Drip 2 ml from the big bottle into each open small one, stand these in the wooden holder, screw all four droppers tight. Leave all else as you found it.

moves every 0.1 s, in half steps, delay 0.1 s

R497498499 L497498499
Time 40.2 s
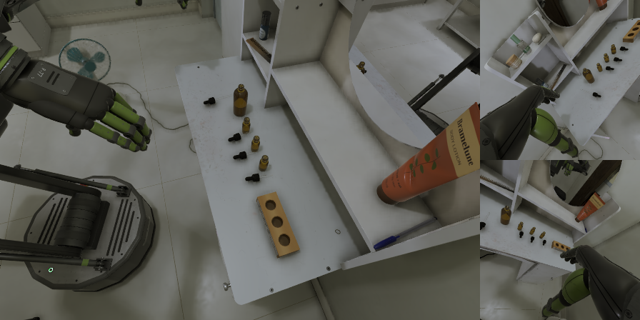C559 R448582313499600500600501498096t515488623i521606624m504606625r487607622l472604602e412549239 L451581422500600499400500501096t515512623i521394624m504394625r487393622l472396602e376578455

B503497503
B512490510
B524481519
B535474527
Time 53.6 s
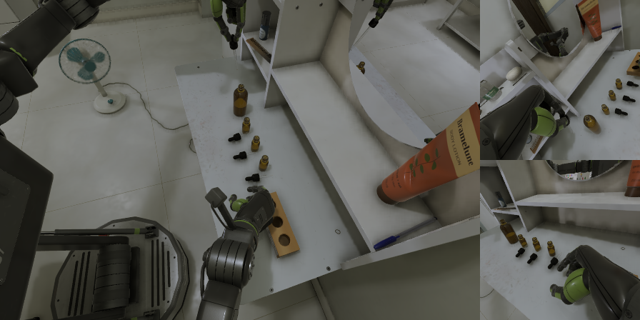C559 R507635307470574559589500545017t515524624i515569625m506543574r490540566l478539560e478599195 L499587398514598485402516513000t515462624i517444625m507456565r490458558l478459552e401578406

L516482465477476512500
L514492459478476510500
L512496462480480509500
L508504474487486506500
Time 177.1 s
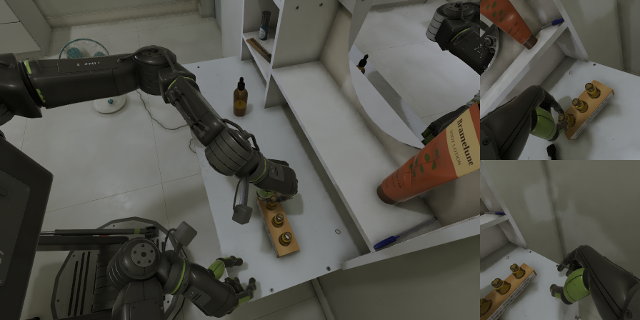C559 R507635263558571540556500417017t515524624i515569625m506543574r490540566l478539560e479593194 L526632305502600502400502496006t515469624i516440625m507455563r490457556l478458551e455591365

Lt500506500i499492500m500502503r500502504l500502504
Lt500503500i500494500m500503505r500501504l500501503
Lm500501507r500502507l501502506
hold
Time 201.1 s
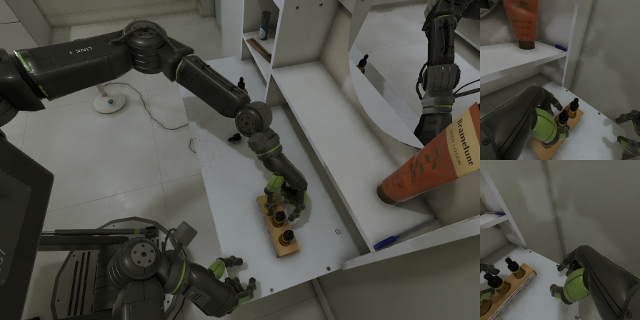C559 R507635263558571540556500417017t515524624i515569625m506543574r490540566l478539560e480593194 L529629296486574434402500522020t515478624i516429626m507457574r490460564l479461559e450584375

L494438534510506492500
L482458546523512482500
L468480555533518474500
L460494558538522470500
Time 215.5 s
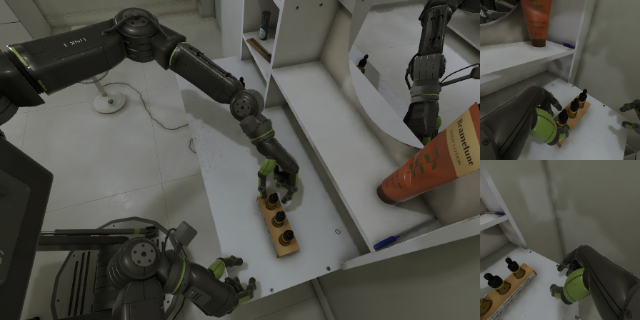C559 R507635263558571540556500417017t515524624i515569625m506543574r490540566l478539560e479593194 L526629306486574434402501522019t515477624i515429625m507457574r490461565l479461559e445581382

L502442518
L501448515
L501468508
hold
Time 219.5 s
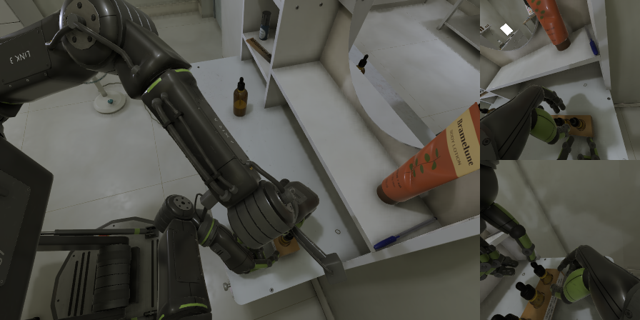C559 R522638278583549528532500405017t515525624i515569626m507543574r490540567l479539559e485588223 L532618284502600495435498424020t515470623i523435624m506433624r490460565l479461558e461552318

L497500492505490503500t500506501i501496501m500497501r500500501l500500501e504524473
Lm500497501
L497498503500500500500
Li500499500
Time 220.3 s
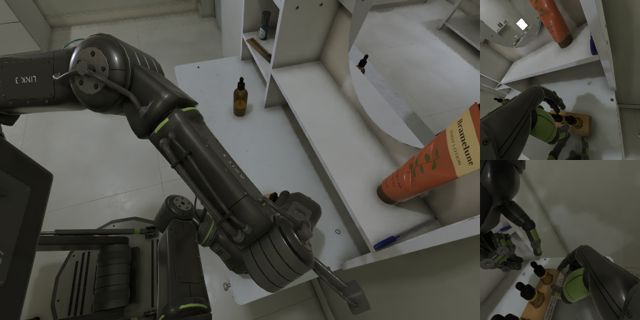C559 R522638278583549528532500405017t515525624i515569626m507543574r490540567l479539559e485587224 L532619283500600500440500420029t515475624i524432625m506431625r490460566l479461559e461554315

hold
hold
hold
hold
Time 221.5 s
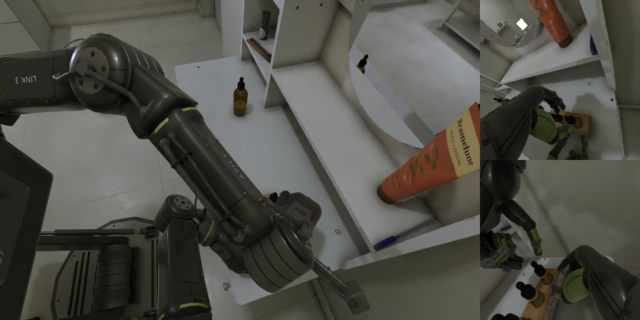C559 R522638278583549528532500405017t515525624i515569626m507543574r490540567l479539559e485588224 L532619283500600500440500420029t515475624i524432625m506431625r490460566l479461559e461554315

R511498507e501486510 L497508503e504512505
R520498510e501476516 L497514503e507520508
R525498511e502472518 L497518503e506522506
R524500509e499478517 L499520503e506522504
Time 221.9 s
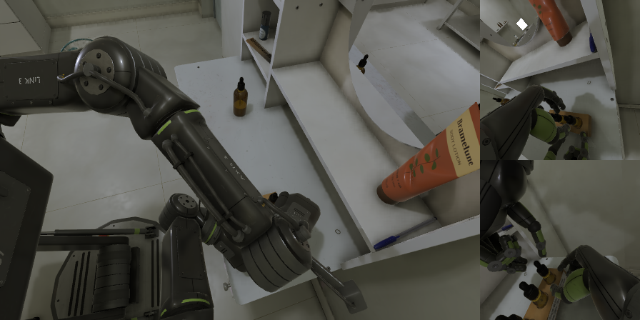C559 R526638280583549528532500405017t515525624i515569626m507543574r490540567l479539559e485583227 L532621283500600500440500420029t515475624i524432625m506431625r490460566l479461559e463557316

R520500508e501486515 L496522501e506522504
R515498506e499492509 L496522501e506522504
R505502503t500504500i500494500 L498524501e505524503
R501500502 L498518501e504520501
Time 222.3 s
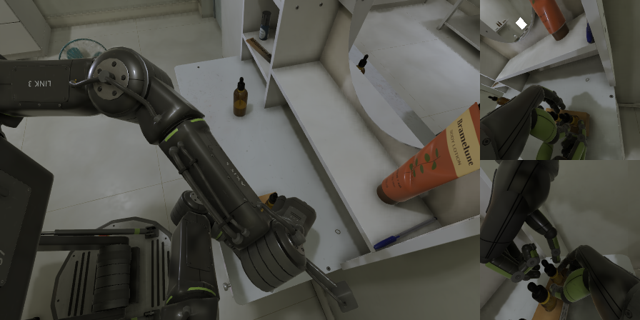C559 R530639281583548528532500405017t515525624i515569626m507543574r490540567l479539559e485581229 L531626283500600500440500420029t515475624i524432625m506431625r490460566l479461559e463561317

Rt500504500i500494500 L497512499e503518501
R498500501t500501500i500498499 L498504501e502510499
R498502501t501517495i503481494m500500499r500500498l500500499 Le501506502
R499504503t504534486i507466484m500500497r500500497l500500498
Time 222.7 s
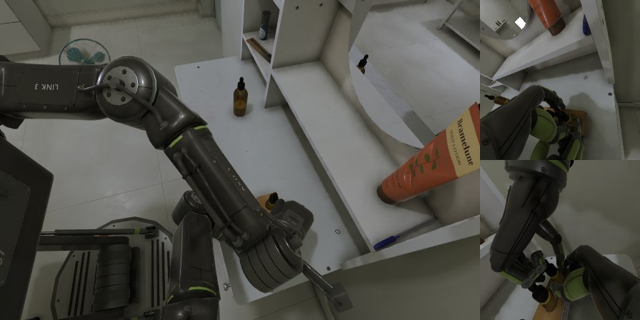C559 R530639281583549528532500405011t515528624i515565626m507543574r490540567l479539559e485582229 L531629283500600500440500420029t515475624i524432625m506431625r490460566l479461559e464564317

R499504503t504537483i507464481r500500497l500500497
R496504501501500502500t504537483m500500497r500500497
Rt504540479i508461477m500500497r500500497l501501498
Rt505543476i509457473m500500497r500500497l501501498
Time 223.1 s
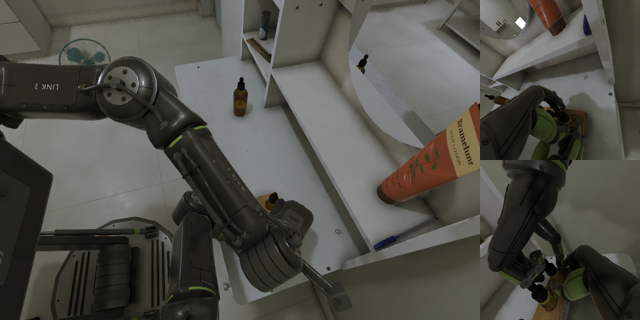C559 R530640281583548528532501405008t516530624i516562625m507544571r490540562l479539556e485582229 L531629283500600500440500420029t515475624i524432625m506431625r490460566l479461559e464564317

Rm500500497r500500497l500501498
R498502501m500500497r500500497l500500498
Rm500500497l500500498
Rm500500497r500501498l500501498
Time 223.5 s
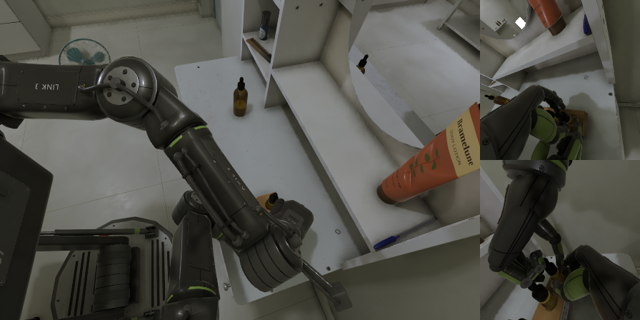C559 R530640281583548528532501405007t516532623i516564625m507544567r490540559l479540554e485582229 L531629283500600500440500420029t515475624i524432625m506431625r490460566l479461559e464564317

hold
Rt505541477m500501498r500501499l500501499
hold
Rr499501499 Lt500497500i500503500m500504500
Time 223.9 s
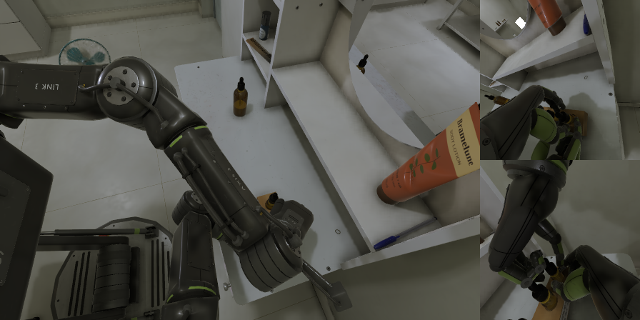C559 R530640281583548528532501405007t516532623i516564625m507544564r491541557l478542552e485582229 L531629283500600500440500420029t515475624i524432625m506431625r490460566l479461559e464564317

Lt500496500i500504500m500505500
Lt500496500i500504500m500505500
Rr500501499l500500499 Lt500496500i500504500m500505500
Li500504500m500505500
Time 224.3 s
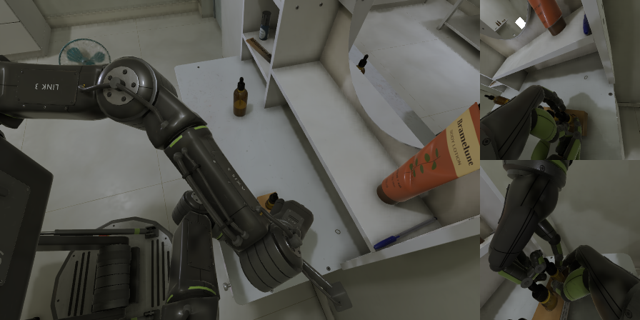C559 R530640281583548528532501405007t516532623i516564625m507545563r490542557l478542551e485582229 L531629283500600500440500420020t515472624i524436625m506437625r490460566l479461559e464564317

Lt500501500i500505500m500506500
L498498501i500505500m500506500
Lt500496499i499501499m500501499
Lt500490498i499501499m500501498r500500498l500500498
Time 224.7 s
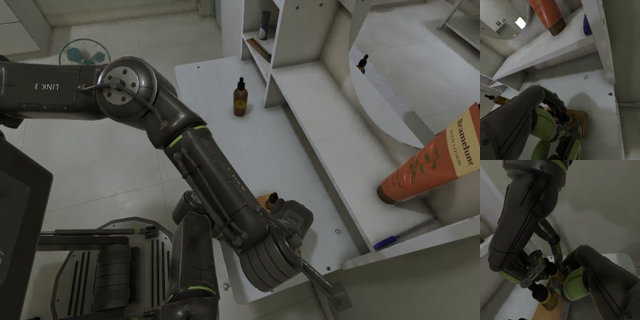C559 R530640281583548528532501405007t516532623i516564625m507545563r490542556l478542551e485582229 L531629283500600500440500420016t515473624i524440626m506442626r490460566l479461559e464564317

Lt501489498r500500497
L498498501500504500500i499503499m500503498r500500497l501500497
L498500501500538500500t500493499i499504499m500504499r500500497e507510551
L501500502500584500500r500500497l501499498e509530609
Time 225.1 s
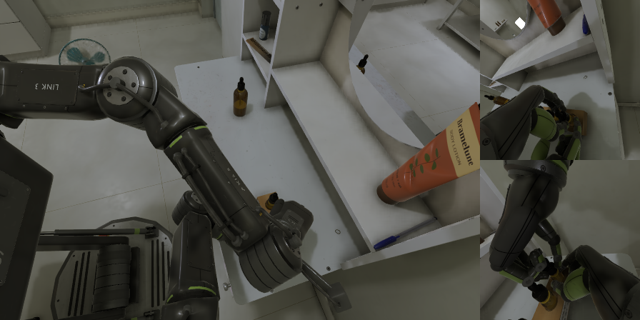C559 R530640281583548528532501405007t516532623i516564625m507545563r490542556l478542551e485582229 L531629283500600500436500423015t516469624i524438625m507440625r490460563l479461557e465565322

L501498502498608501500t500492498i500505499r500500497l500499498e501536628
L501498502498616501500t500490497m499505498r500500497l500500498
L500500500499610498500t500489497i499506499l500500498
L497500499499600498500i499506498r500499497l500499498
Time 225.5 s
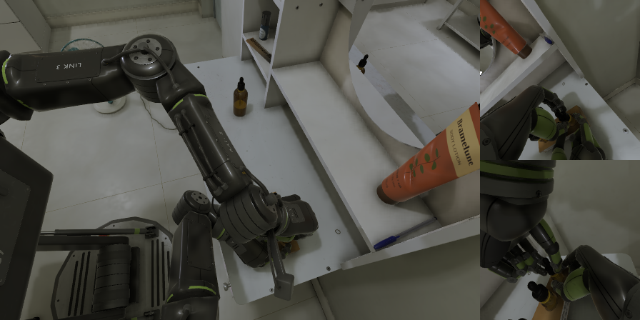C559 R530640281583549528532501405007t516532623i516564625m507545563r490542556l478542551e485582229 L532629283500600500402500481014t516469624i524438626m506441625r490460560l479460554e464570341

L497498499498592501500l500499498
L499500498498584501500
L500500500497578499500r500499499l500499499
L497498499497570499500t500492498i499505499
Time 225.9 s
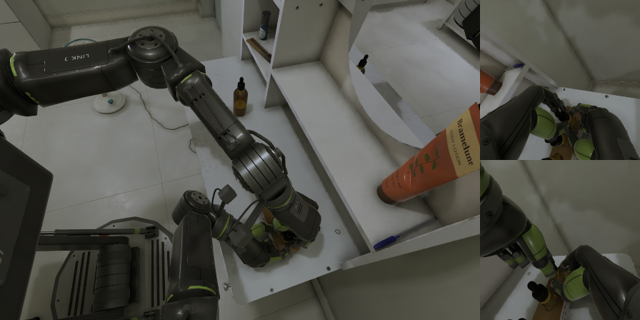C559 R530640281583548528532501405007t516532623i516564625m507545563r490542556l478542551e485582229 L532629283500600501413500548014t516469624i524438625m506441625r490459557l478459552e462575353

Rt504540478i510455472r500501500 L497498499497544499500t500497499i500502499m500502499
L497498499500518500500t500501500i500499500m500499500r500501500l500501501
Lt500503500i500497500m500497500
Lt500505500i500495500m500495500
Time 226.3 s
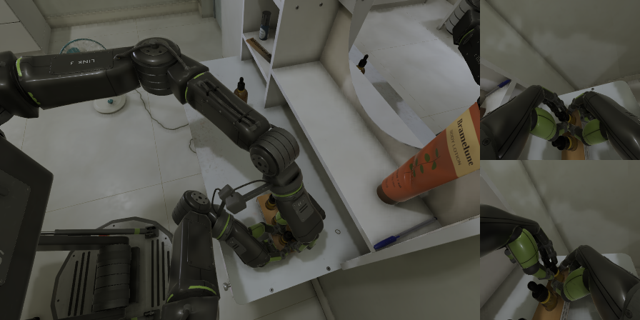C559 R530640281583548528532501405007t516532623i515564625m507545563r490543556l478542551e485582229 L532629283501600500434501575016t515470624i524437625m506440626r490459556l478459551e462580354

Lt500505500m500492500r500500503l501501502
Lt500502500r500501504l501502503
Li499499500m500497500r500500507l501501505
L500498500500496500500
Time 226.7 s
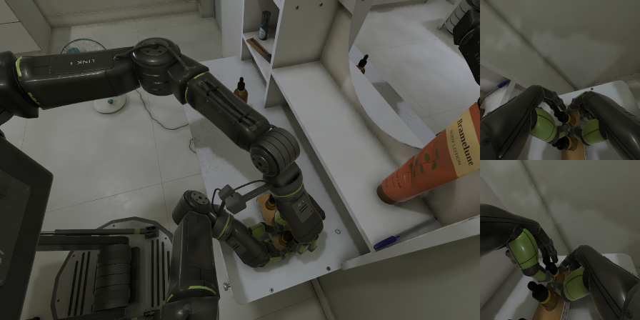C559 R530640281583548528532501405007t516532623i515564625m507545563r490543556l478542551e485582229 L532629283501600500434501575027t515475624i524433625m506432626r491460559l479460554e462579354

L500498500500472500500l500500503e501480502
L498498501500444500500m501501500r500500502e499476504
Re500500500 L498498501500430500500l500500502e501502497
Re500498500 L497498499500420500500e506522481
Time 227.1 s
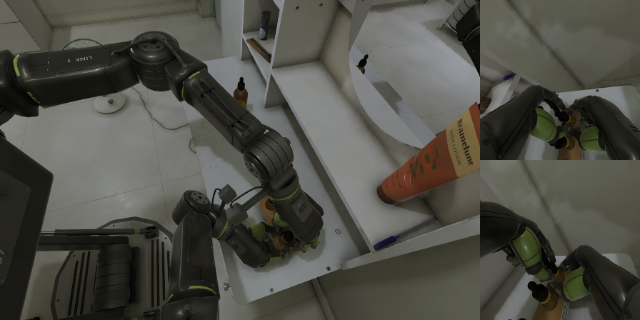C559 R530640281583548528532501405007t516532623i515564625m507545563r490543556l478542551e485582229 L532629283500600500416500554027t515474624i523432625m506432626r491460565l479461558e462577354

L497498499500408500500
L499496498502400499500
L499498498502392499500
L499498498502384499500e516496393
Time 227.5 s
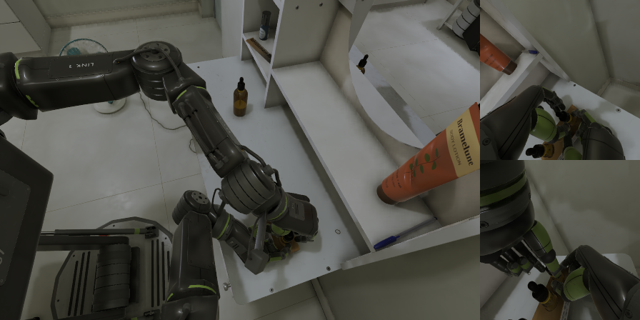C559 R530640281583549528532501405007t516532623i515564625m507545563r490543556l478542551e485581229 L532629284500600499400500497026t515474624i523432625m507433626r491460565l479461560e464578347

L497500499502382499500
L495498497502400499500t500495500i500505500m500506500
L493498498501446502500
L494500502501484502500t500495500i500505500m500506500
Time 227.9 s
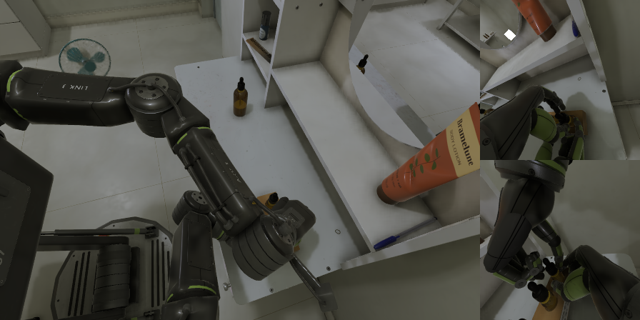C559 R530640281583548528532501405007t516532623i515564625m507545563r490543556l478542551e485582229 L532629283501600500434500425024t515473624i523434626m507434626r491460565l479461560e466579324

L497500503t500502500i500505500m500506500
Li500505500m500506500
Lt500498499i500501499m500501499
Lt500492498i500501499m499501498l500500499
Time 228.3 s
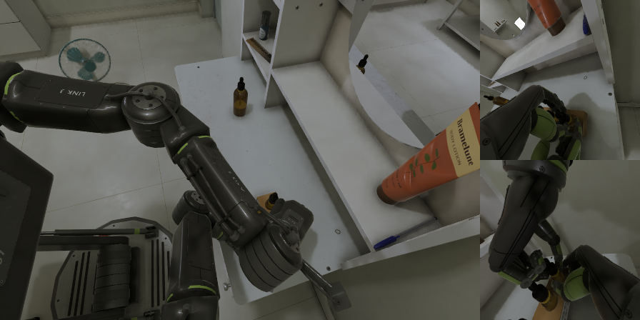C559 R530640281583548528532501405007t516532623i515564625m507545563r490543556l478542551e485582229 L532630284500600500440500420017t515473625i524440626m507442626r491460565l479461560e466579321

Lt501487497i499502499m499503498r499500497l500500497
L498498501500518500500t501487497i499505499m499505498l501500497
L500498500500564500500i499506498r500500497e503490571
L501498502500600500500r500500497l501499498
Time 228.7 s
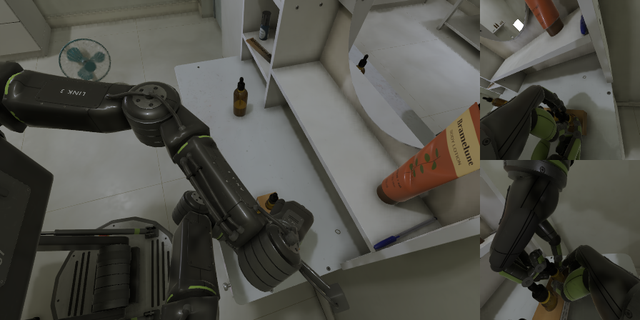C559 R530640281583548528532501405007t516532623i515564625m507545563r490543556l478542551e485581229 L532630283500600500431500428014t516470624i524439626m506441625r490460563l479461557e466578328

L499498503498616501500t500489497l501500498
L498498501498614501500r500500497l500500498e482504603
L498498501500606500500r500499497l500500498
L497498499500598500500e486502553
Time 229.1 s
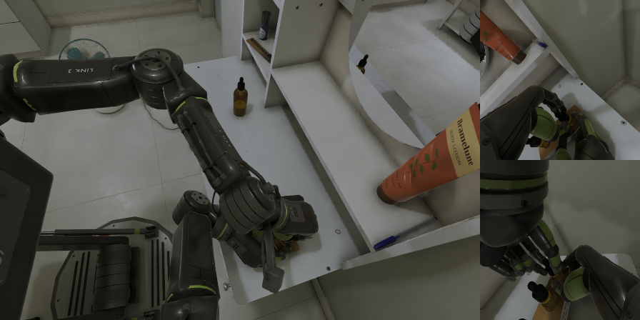C559 R530640281583549528532501405007t516532623i515564625m507545563r490543556l478542551e485581229 L532630283500600500400500493014t516470624i524439625m506441625r490460560l479460555e464578345

L497500499497590499500t499490497i499507498r500499498l500499498
L500498500497582499500
L500498500498578501500t499492498i499506498
L500498500498552501500t500497499i499502499m500502499
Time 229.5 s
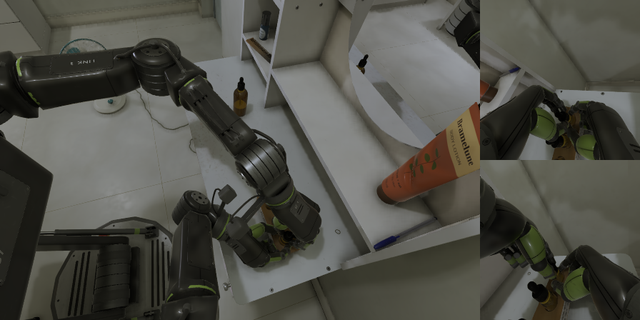C559 R530640281583548528532501405007t516532623i515564625m507545563r490543556l478542551e485581229 L532630283501600501423500564014t515469624i524439625m506441625r490459557l478459552e461582354

L497498499497520499500t500501500i500499500m500499500r500500501l500501501
Lt500503500i500497500m500497500
L498498501t500504500i500495500m500495500
hold
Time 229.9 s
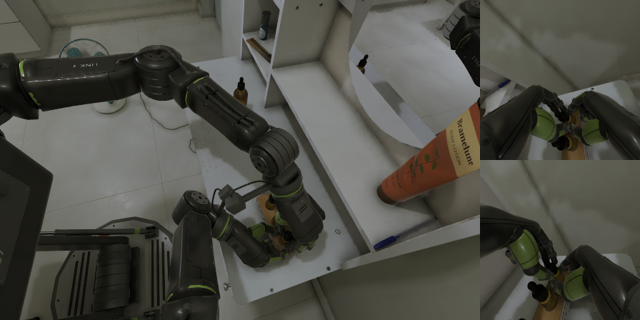C559 R530640281583548528532501405007t516532623i515564625m507545563r490543556l478542551e485581229 L532630283501600500434501575019t515472624i524436625m506439625r490459558l478460553e461583354

Lt500501500m500496500r500500501l500500501
Lm500496500r500500502l501500503
Ll501500504
L498498501501476502500r500500502
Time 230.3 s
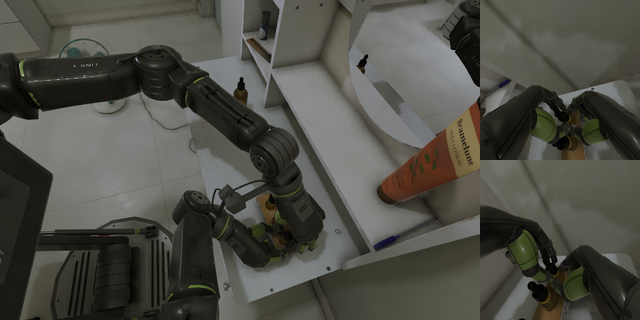C559 R530640281583548528532501405007t516532623i515564625m507545563r490543556l478542551e485581229 L532630283501600499434501575025t515474624i524433625m506433625r490459560l479460555e461583354

L498498501501444502500m501500500r500500502l500500503e501494502
L497496499500428500500e503500495
L497498499500418500500r500500502l500500502
L499498498500408500500r500500502
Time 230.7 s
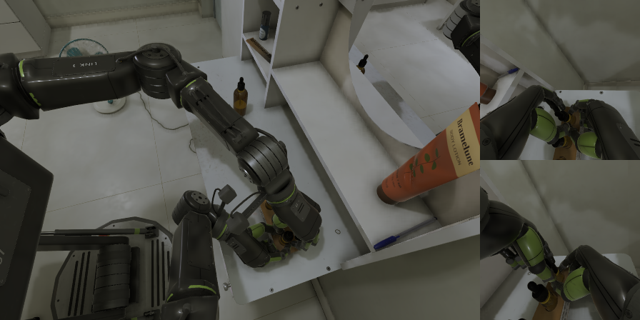C559 R530640281583548528532501405007t516532623i515564625m507545563r490543556l478542551e485582229 L532630283500600500413500549026t515474624i524433625m506432625r490459562l479461558e461583354

L499496498502400499500
L499496498502390499500r500500502
L499498498502384499500
L497500499502382499500e508500379
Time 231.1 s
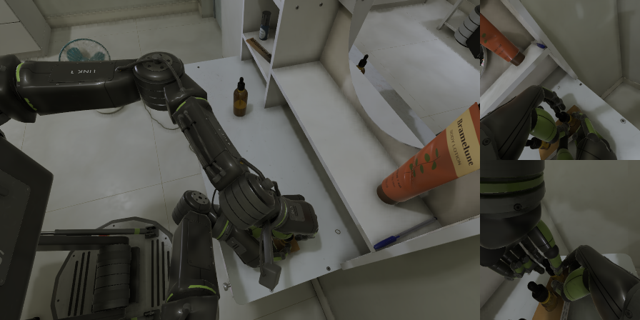C559 R530640281583548528532501405007t516532623i515564625m507545563r490543556l478542551e485581229 L532630283500600499406500465026t515474624i524433625m507433625r490459565l479460559e465581336

L496500499502400499500t500496500i500505500m500505500r500501501
L494498500503446501500t500501500
L494500500501484502500i500505500m500505500
Li500505500m500505500
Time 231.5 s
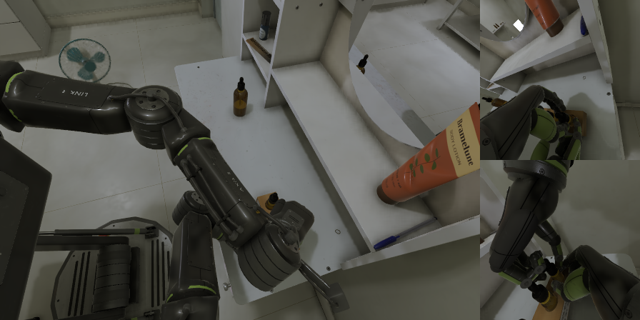C559 R530640281583548528532501405007t516532623i515564625m507545563r490543556l478542551e485581229 L531630283500600500440500420021t515473624i524437625m507437625r490460566l479460559e465581321

Li500505500m500505500
Li500501500m500505500
Lm500506500
Lt500498500i500503499m500501499
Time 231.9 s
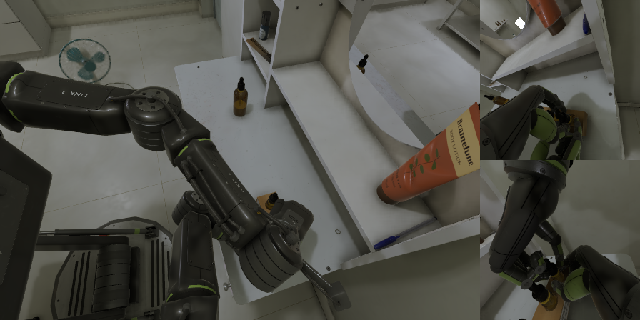C559 R530640281583548528532501405007t516532623i515564625m507545563r490543556l478542551e485581229 L531630283500600500440500420018t515475624i524440626m507442626r490460566l479460559e465581321

Lt500494499i499505499m499502498r500500499l500500499
Lt501490498i499507498m499504497r500500497l500500497
L500498500500518500500t501493498i499505498l501500497
L500498500500564500500t501494499r500500497e504494573
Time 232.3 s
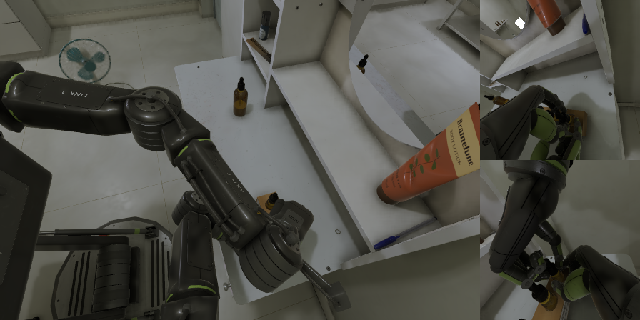C559 R530640281583548528532501405007t516532623i515564625m507545563r490543556l478542551e485581229 L531630283500600500439500421015t515472624i524441626m506443625r491460564l478460557e465581323

L500498500500602500500m500503499r500500497l501499498
L497498503498616501500t500494499l500500498
L498498501498612501500t499493498i499506498r500500497l500500498e482506601
L498498501500604500500t499492498m500503499l500500498
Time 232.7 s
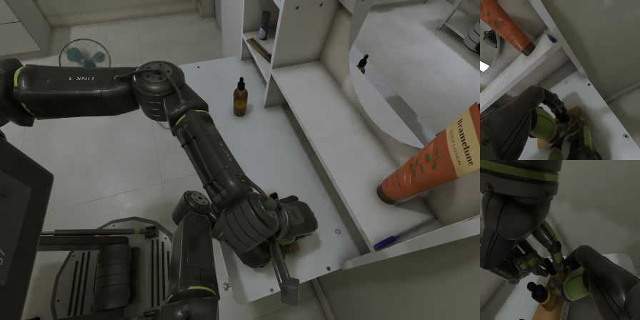C559 R530640281583549528532501405007t516532623i515564625m507545563r490543556l478542551e485582229 L532630283500600500404500473015t516472624i524441625m506444625r491460561l479460555e465581341

L497500499500596500500t499491498i498508498r499499497l500499498e483502556
L498500501498588501500m500504498l500499498
L498498501498582501500
L500500500498576501500t500493498i499507497m500504498r500499499
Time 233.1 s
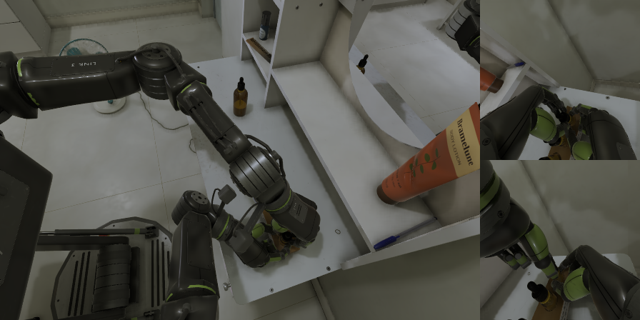C559 R530640281583548528532501405007t516532623i515564625m507545563r490543556l478542551e485581229 L532630283501600501411500545014t515471624i524440626m506443625r490459558l479459552e462582353

L501500502498552501500t500497499i500503499m500502499
Lt500501500i500499500m500499500r500500501l500500501
Lt500503500i500497500m500497500
L498498501500500500500t500505500i500496500m500495500
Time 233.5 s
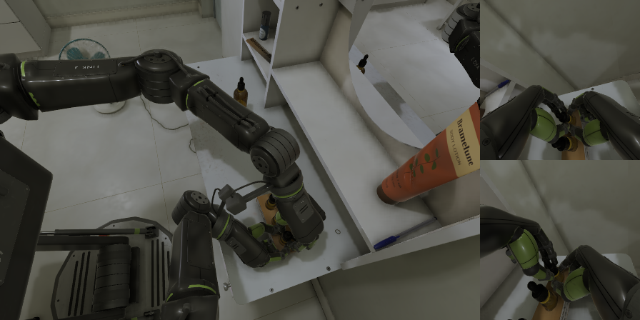C559 R530640281583549528532501405007t516532623i515564625m507545563r490543556l478542551e485581229 L532630283501600500434501575017t516472624i524439626m506442625r490459558l478459552e461585353

Li500493500m500490500r500500502l500500502
Lt500499500m500491500r500502503
Li500497499m500495500r500501506l501502503
L498500501500498500500m500499500l501502503
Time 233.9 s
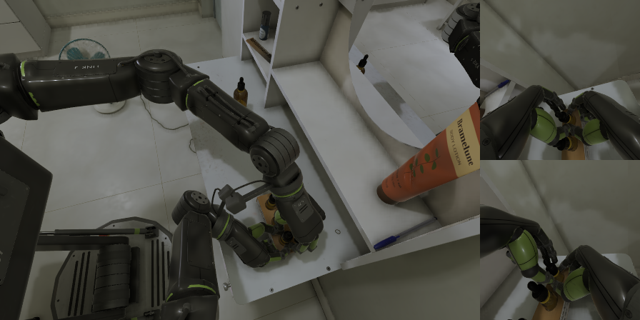C559 R530640281583549528532501405007t516532623i515564625m507545563r490543556l478542551e485581229 L532630283501600500434501575028t516475624i524432626m506432625r490460561l478459554e461585353

L498500501500474500500i500501500l500501504
L498498501500442500500r500500502
L497496499500424500500r500499502l500500502
L497496499500416500500
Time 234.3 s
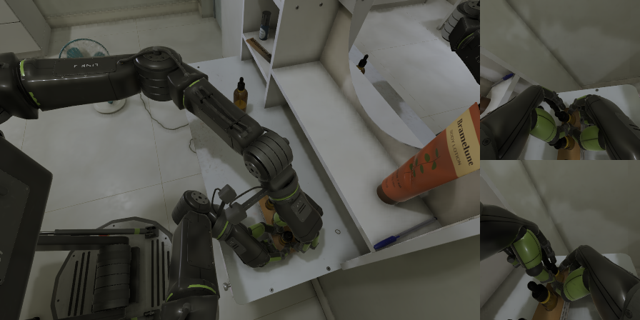C559 R530640281583549528532501405007t516532623i515564625m507545563r490543556l478542551e485581229 L532630283501600500420501560026t516474624i524432625m506432625r490460565l478461558e461583354

L499498498500410500500t499500501
L499498498500402500500
L499498498500392500500e519490418
L500498500500386500500
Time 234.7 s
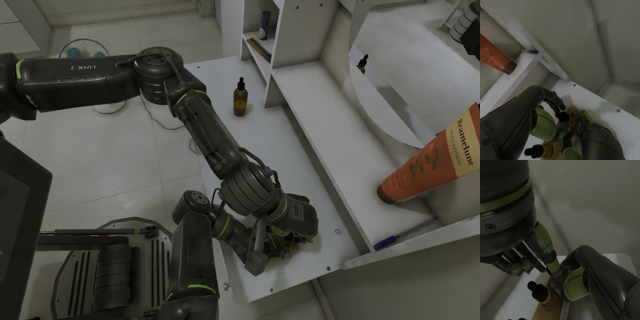C559 R530640281583549528532501405007t516532623i515564625m507545563r490543556l478542551e485581229 L532630283500600499400500497026t515474625i524433625m506432625r490460566l478461559e463581347

L498498501503382501500
L496498499503400501500
Rt503540478i510455472 L493498498503446501500
L494500500501484502500
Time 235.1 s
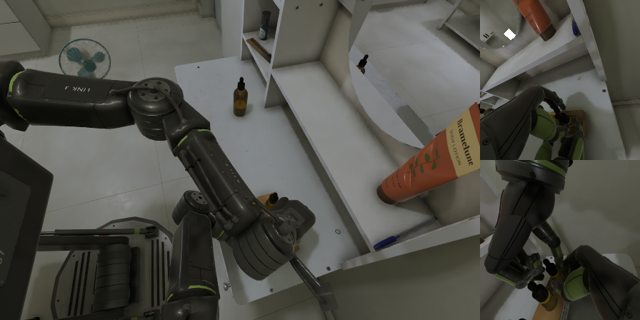C559 R530640281583549528532501405007t516532623i515564625m507545563r490543556l478542551e485581229 L532630283501600500438500422027t514474625i524433625m506432625r490460566l478461559e465581322

hold
hold
hold
hold
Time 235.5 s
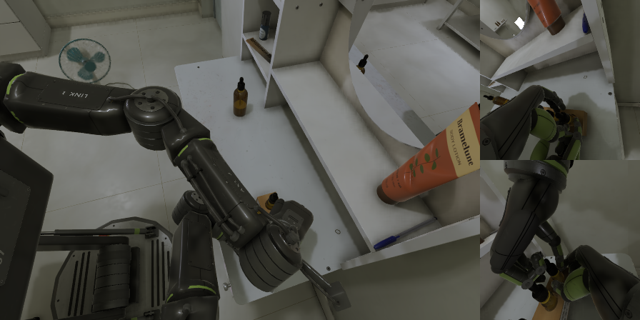C559 R530640281583549528532501405007t515532623i515564625m507545563r490543556l478542551e485582229 L531630283500600500440500420026t514474625i524433625m506432625r490460566l478461559e465581321

hold
hold
hold
hold
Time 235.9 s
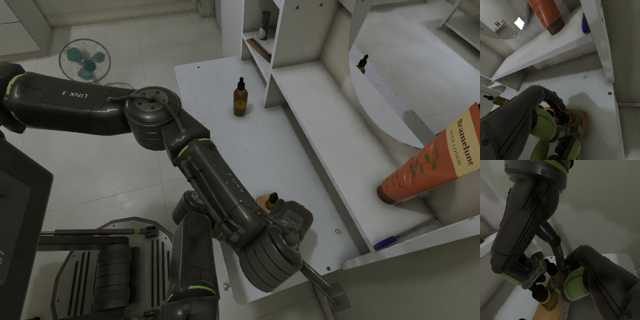C559 R530640281583549528532501405007t515532623i515564625m507545563r490543556l478542551e485582229 L531630283500600500440500420026t514474625i524433625m506432625r490460566l478461559e465581321

hold
hold
hold
hold
